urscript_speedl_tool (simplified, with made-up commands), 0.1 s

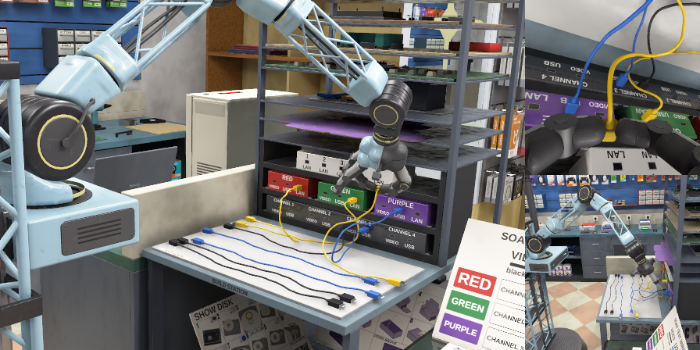R 302 384 1535, 5 84 54, -94 -14 31, 7, tips 0 -18 159, 30 95 176, 0 12 160, -30 95 176. Base. Camera 579, 1 23 97, 100 -3 0

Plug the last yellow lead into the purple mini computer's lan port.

speedl(in_tool([0.003, -0.158, 0.053, 0.38, -0.01, 0.51]), a=5)
rq_move(255)
set_thumb([0.000, 0.000, 0.000])
set_index([0.000, 0.000, 0.000])
set_middle([0.000, 0.000, 0.000])
set_ring([0.000, 0.000, 0.000])
set_base([0.000, 0.000, 0.00])
